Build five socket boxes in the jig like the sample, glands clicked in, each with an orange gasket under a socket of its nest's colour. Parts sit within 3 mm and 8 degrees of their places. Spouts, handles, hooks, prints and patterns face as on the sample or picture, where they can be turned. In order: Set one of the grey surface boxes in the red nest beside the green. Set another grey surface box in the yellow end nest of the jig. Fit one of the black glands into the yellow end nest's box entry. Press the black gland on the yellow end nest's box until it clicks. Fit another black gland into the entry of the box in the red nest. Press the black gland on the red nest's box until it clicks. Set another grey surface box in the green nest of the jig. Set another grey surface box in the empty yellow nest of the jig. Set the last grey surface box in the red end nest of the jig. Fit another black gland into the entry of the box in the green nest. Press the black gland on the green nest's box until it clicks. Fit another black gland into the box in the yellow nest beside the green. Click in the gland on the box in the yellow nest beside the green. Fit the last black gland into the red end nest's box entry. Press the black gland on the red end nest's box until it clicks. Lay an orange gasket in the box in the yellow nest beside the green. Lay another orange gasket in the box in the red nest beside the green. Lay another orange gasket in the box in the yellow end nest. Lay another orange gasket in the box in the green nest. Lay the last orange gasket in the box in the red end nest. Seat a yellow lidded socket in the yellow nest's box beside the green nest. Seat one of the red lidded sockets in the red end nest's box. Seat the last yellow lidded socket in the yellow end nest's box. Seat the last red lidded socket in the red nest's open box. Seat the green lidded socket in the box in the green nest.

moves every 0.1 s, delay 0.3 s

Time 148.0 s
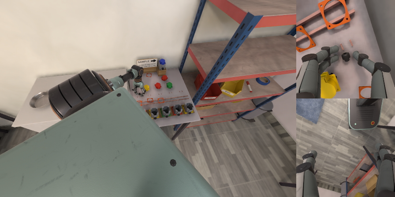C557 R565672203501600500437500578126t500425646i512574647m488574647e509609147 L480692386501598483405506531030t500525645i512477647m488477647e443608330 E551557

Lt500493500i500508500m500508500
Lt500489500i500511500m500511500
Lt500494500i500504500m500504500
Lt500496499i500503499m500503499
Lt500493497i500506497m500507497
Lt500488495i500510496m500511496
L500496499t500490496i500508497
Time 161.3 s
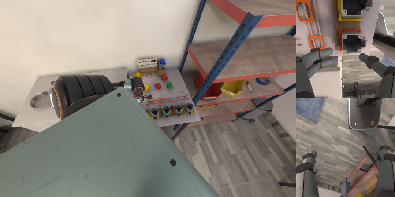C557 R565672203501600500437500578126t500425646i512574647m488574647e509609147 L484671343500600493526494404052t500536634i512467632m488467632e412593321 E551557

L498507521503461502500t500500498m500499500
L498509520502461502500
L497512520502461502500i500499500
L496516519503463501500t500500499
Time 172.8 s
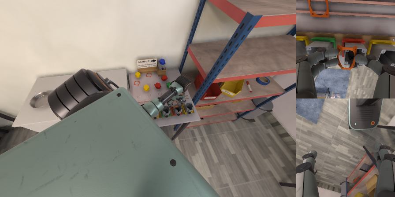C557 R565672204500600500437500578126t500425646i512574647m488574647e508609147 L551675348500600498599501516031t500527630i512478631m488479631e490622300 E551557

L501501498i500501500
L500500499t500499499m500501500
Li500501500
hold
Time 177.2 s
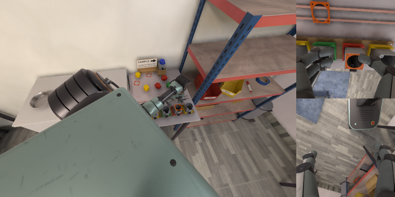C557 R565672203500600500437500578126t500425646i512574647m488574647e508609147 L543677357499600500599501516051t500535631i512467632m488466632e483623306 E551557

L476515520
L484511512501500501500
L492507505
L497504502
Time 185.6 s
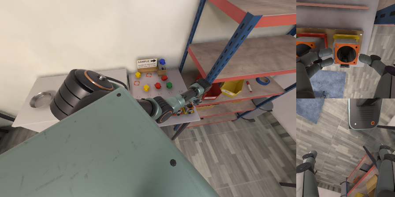C557 R565672203500600500437500578126t500425646i512574647m488574647e508609147 L577679350500600500599500516051t500535632i512466633m488467632e512609306 E551557

L498490500500504500500
L494490503500512500500
L489494506500521500500
L485497509501530500500
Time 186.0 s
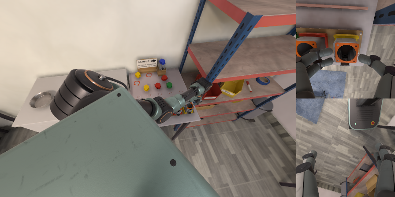C557 R565672203500600500437500578126t500425646i512574647m488574647e508609147 L577676350500600500599500513050t500535631i512467633m488467632e511610305 E551557

L483498510501536499500
L482498510500539500500
L482499510500540500500
L482500511501540500500
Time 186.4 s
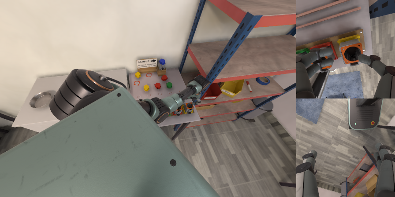C557 R565672203500600500437500578126t500425646i512574647m488574647e508609147 L571675353500600501596500471050t500535631i512467633m488467632e507612306 E551557

L482500511501540500500
L482499511501540500500
L483499510501540500500
L481500510501540501500
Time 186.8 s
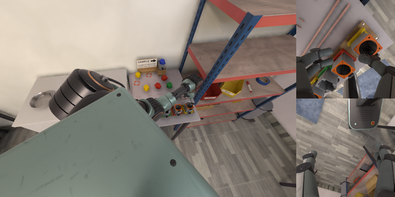C557 R565672203500600500437500578126t500425646i512574647m488574647e508609147 L564675358501600502562501422050t500535631i512467633m488467632e501615308 E551557

L482500510501540501500
L482500511501540501500
L482501510501539500500
L482501510502539500500
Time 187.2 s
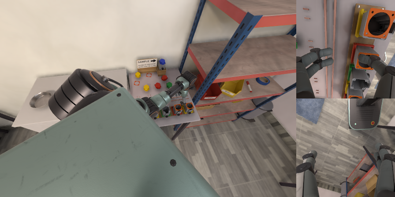C557 R565672203500600500437500578126t500425646i512574647m488574647e508609147 L556675363501600502507502400050t500535631i512467633m488467632e495617310 E551557

L482500511502540501500
L482500511501540501500
L482501510501540501500
L482502510502541501500
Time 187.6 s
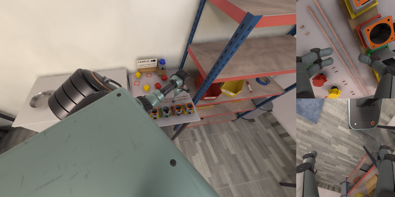C557 R565672203500600500437500578126t500425646i512574647m488574647e508609147 L549675368502600504450504414050t500535631i512467633m488467632e488619313 E551557

L483502510502539501500
L483502511502539501500
L483502510502538502500
L486502507501531501500
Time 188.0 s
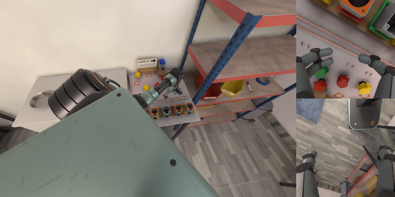C557 R565672203500600500437500578126t500425646i512574647m488574647e508609147 L542676373503600504410505457050t500535631i512467633m488467632e482619316 E551557

L489503506501524501500
L493503503501515501500
L496502501501509500500
L497501500500505500500
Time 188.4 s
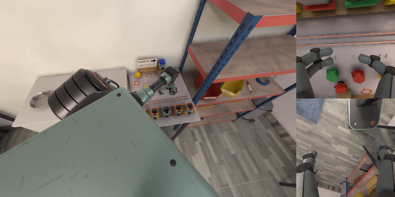C557 R565672203501600500437500578126t500425646i512574647m488574647e509609147 L536678376503600505400503504050t500535631i512467633m488467632e477619318 E551557

L498501500500503500500
hold
hold
hold
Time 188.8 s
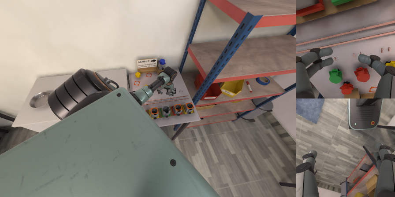C557 R565672203501600500437500578126t500425646i512574647m488574647e508609147 L534679377504600505401503514050t500535631i512467633m488467632e476619319 E551557

hold
hold
L500499498
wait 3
B503500500
B513502500
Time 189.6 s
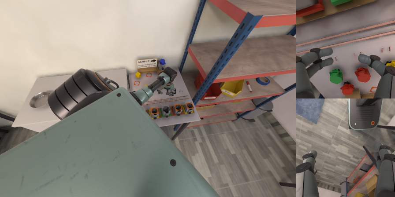C557 R565672203501600500437500578126t500425646i512574647m488574647e508609147 L535679377504600505401503514050t500535631i512467633m488467632e476619318 E551557

B527504500
B541506501
B550507501
B556507500
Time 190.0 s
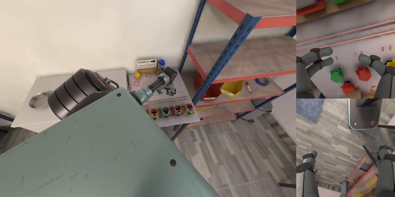C557 R566672204501600501437500578126t500425646i512574647m488574647e511609150 L536678378504600506401503514050t500535631i512467633m488467632e478619321 E551557

B559508500
B555507501
B548506501
B538505501
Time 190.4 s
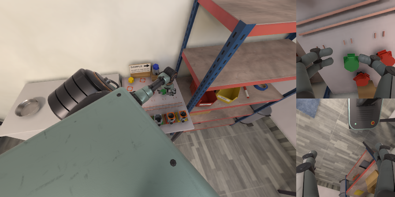C557 R565672203500600500437500578126t500425646i512574647m488574647e508609146 L534680377504600505401503514050t500535631i512467633m488467632e475619318 E551557

B526504500
B512502500
hold
hold
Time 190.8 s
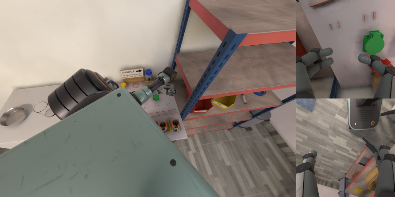C557 R564672202500600500437500578126t500425646i512574647m488574647e506608145 L533680376503600505401503514050t500535631i512467633m488467632e473619317 E551557

hold
hold
hold
hold
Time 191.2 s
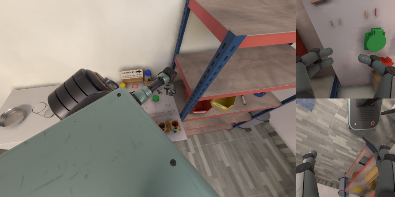C557 R565672203501600500437500578126t500425646i512574647m488574647e509608147 L535679377504600505401503514050t500535631i512467633m488467632e476619319 E551557

hold
hold
hold
L492498501
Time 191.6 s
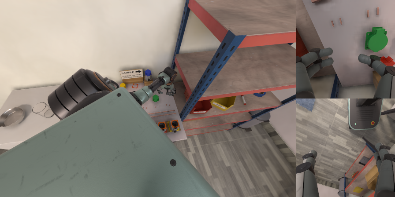C557 R565672203500600500437500578126t500425646i512574647m488574647e508609146 L534679377504600505401503514050t500535631i512467633m488467632e475619318 E551557

L484498504
L470497509
L457496513
L447495515
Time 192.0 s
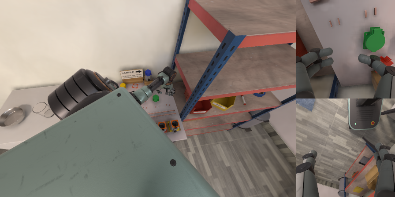C557 R565672203501600500437500578126t500425646i512574647m488574647e508609147 L531679378504600505401503514050t500535631i512467633m488467632e473619319 E551557

L444494516
L442493519
L444494520
L447494522
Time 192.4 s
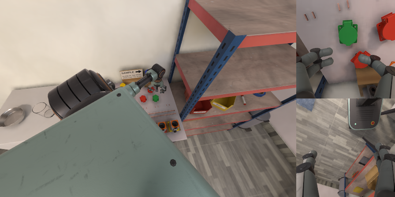C557 R565672203501600500437500578126t500425646i512574647m488574647e509609147 L510677384504600505401503514050t500535631i512467633m488467632e453615324 E551557

L449493524
L455495524
L462498522
L470502520
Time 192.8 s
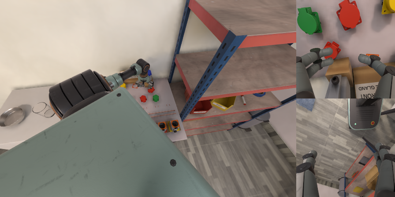C557 R565672203501600500437500578126t500425646i512574647m488574647e509609147 L487675394504600505401503514050t500535631i512467633m488467632e434602332 E551557

L477507519
R501500499 L483514518
L486519517
L492522514
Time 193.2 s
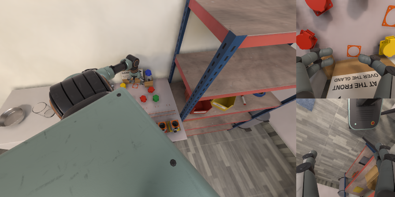C557 R565672203501600500437500578126t500425646i512574647m488574647e509609147 L473676404504600505401503514050t500535631i512467633m488467632e431597335 E551557

L496523510
L499518506
L500511503
L500506501
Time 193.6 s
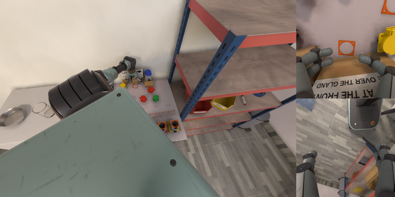C557 R565672203501600500437500578126t500425646i512574647m488574647e509609147 L468686410504600504401504514050t500535631i512467633m488467632e441601337 E551557

L500502499
hold
hold
hold
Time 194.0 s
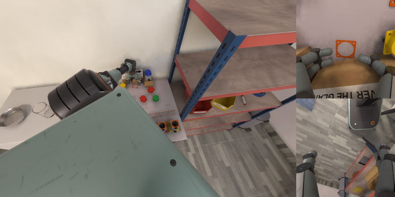C557 R565672203501600500437500578126t500425646i512574647m488574647e509609147 L468690412504600505401503514050t500535631i512467633m488467632e446602338 E551557

L500506499
L500512499
L501514499
L501512500
L501508499
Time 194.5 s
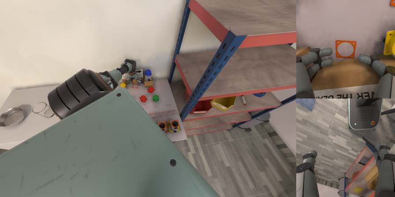C557 R565672203501600500437500578126t500425646i512574647m488574647e509609147 L468692412504600505401503514050t500535631i512467633m488467632e449602338 E551557

L501503499
L500502498
Lt500500501
hold
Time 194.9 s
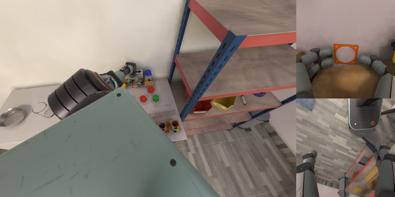C557 R565672203501600500437500578126t500425646i512574647m488574647e509609147 L468697412504600505401503514050t500534631i512467632m488467632e453602339 E551557

hold
Lt500495499i500505498m500505498
hold
Li500505499m500504499
Lt500497500m500502500
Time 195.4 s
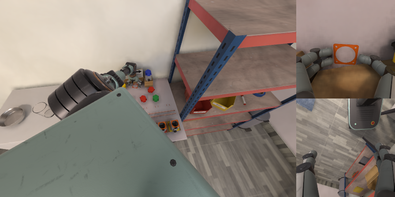C557 R565672203501600500437500578126t500425646i512574647m488574647e509609147 L468697412503600505401503514049t500534630i512467632m488468632e453602340 E551557

Lt500496500i500501500
Lt500495499i500502499m500503499
L500496499t500495499i500502499
L500489498t500497499
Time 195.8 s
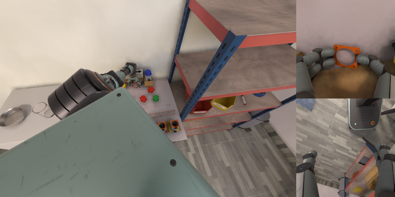C557 R565672203501600500437500578126t500425646i512574647m488574647e509609147 L468697412504600505401503514040t500529629i512472631m488472631e453602339 E551557

L500483495
L502482489t500501500
L505483479500498500500
L509484467500497500500t500502501
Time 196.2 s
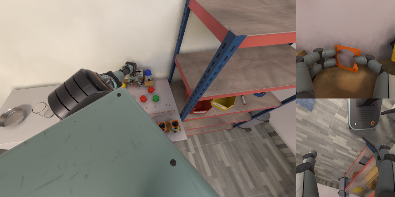C557 R565672203501600500437500578126t500425646i512574647m488574647e509609147 L469694411504600505401503514034t500524628i512473630m488474630e448603337 E551557

L512486458499497500500i500500501m500500501
L515488450499496500500
L517489447499496500500t500501500
L517490445499496500500
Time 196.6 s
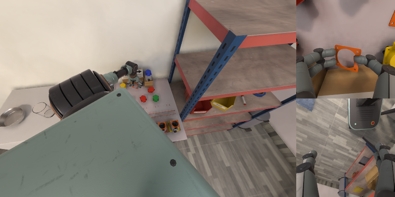C557 R565672203501600500437500578126t500425646i512574647m488574647e509609147 L472687398503600505401502510035t500526629i512473630m488474630e433602331 E551557

L517490445499496500500
L518490444498496500500
L518491445498495500500
L517491445499495500500
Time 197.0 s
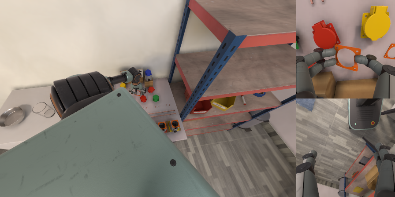C557 R565672203501600500437500578126t500425646i512574647m488574647e509609147 L480683375502600504400502504036t500527629i512473631m488474631e421600324 E551557

L516491445499496500500
L517491445499496500500
L517491444498495500500
L517491444498495501500
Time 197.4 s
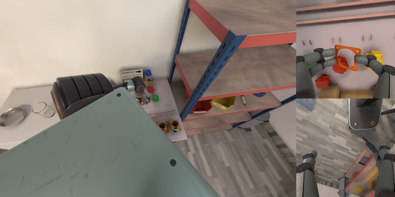C557 R565672203501600500437500578126t500425646i512574647m488574647e509609147 L487679351501600503400501497036t500527629i512473631m488474631e417604313 E551557

L517492445499496501500
L516493449499496500500
L514494453499496500500
L511497464499497501500
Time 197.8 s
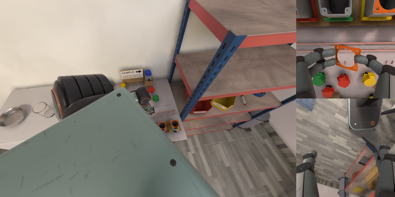C557 R565672203501600500437500578126t500425646i512574647m488574647e509609147 L494676327501600502401501490036t500527629i512473631m488474631e424616289 E551557

L508500474
L505502484
L503502491500499500500
L501503496
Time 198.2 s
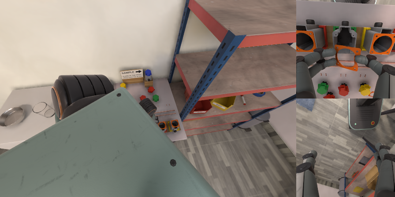C557 R565672204501600500437500578126t500425646i512574647m488574647e509609148 L499674310500600500401500485036t500527629i512473631m488474631e437620262 E551557

hold
L500501500
hold
hold
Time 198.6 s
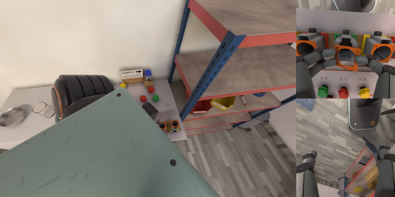C557 R565672204501600500437500578126t500425646i512574647m488574647e509609147 L500676307500600500401500485036t500527629i512473631m488474631e440620256 E551557

hold
hold
hold
L501500501
L501501502
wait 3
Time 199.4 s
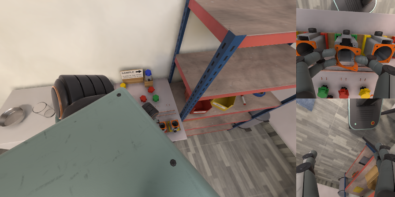C557 R565672204501600500437500578126t500425646i512574647m488574647e509609147 L500676308500600500401500485036t500527629i512473631m488474631e440620256 E551557

L500503500
L500507500
L500507500
L500504500
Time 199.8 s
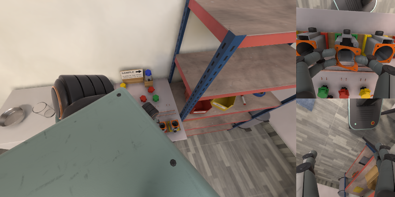C557 R565672204501600500437500578126t500425646i512574647m488574647e509609147 L500677308500600500401500485036t500527629i512473631m488474631e440620256 E551557

hold
hold
hold
Lt500501500i500499500m500499500
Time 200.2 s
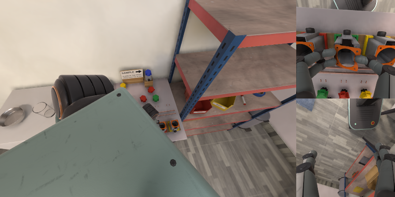C557 R565672204501600500437500578126t500425646i512574647m488574647e509609147 L500679308500600500401500485036t500527629i512473631m488474631e440620256 E551557

Lt500504501i500497501m500497501
Lt500506502i500495501m500494501
Lt500506502i500494501m500494501
Li500496501m500496501
hold
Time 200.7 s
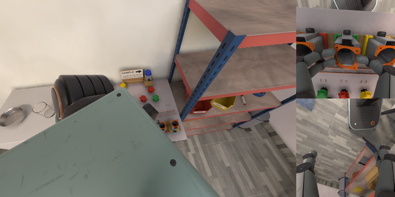C557 R565672204501600500437500578126t500425646i512574647m488574647e509609147 L500679308500600500401500485042t500530630i512471631m488471631e440620256 E551557

hold
L500498500
L500496500500501500500
L500492500500503500500
L500490502499507499500
